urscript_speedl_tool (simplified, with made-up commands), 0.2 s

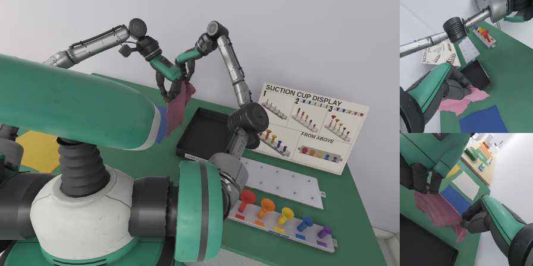R -23 370 724, 0 100 0, -98 0 18, 0, tips 16 36 125, 22 50 126, 4 50 127, -13 47 122, -28 49 109. L -67 367 578, 0 100 0, -96 0 28, 0, tips 14 -36 125, 20 -50 126, 4 -49 127, -12 -47 122, -28 -49 109. Base. Camera 619, 8 67 74, 99 -11 0

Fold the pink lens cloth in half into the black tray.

right: speedl(in_tool([0.000, 0.000, 0.000, 0.00, 0.00, 0.00]), a=5)
right: rq_move(254)
right: set_thumb([0.000, 0.000, 0.000])
right: set_index([0.000, 0.000, 0.000])
right: set_middle([0.000, 0.000, 0.000])
right: set_ring([0.000, 0.000, 0.000])
right: set_little([0.000, 0.000, 0.000])
left: speedl(in_tool([0.001, 0.001, 0.002, 0.00, 0.00, 0.00]), a=5)
left: rq_move(255)
left: set_thumb([0.000, 0.000, 0.000])
left: set_index([0.000, 0.000, 0.000])
left: set_middle([0.000, 0.000, 0.000])
left: set_ring([0.000, 0.000, 0.000])
left: set_little([0.000, 0.000, 0.000])
set_base([0.000, 0.000, 0.00])
